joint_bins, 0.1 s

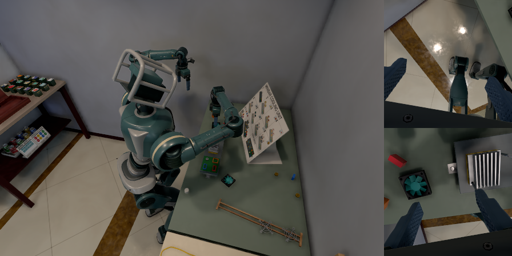R joints 96 8 -94 80 -83 89 112, 468 24 130, -1 -1 -100, -65 -76 1, 73. L joints 136 61 -113 110 -64 100 -133, 385 288 280, 0 0 -100, 0 -100 0, 110. Torso joints 297. Base. Camera -154 -761 1011, 35 63 -69, 86 -51 -2

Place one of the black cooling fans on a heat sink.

123 114 126 104 126 125 115 170 128 128 128 128 128 128 128 255 128 128 128 128
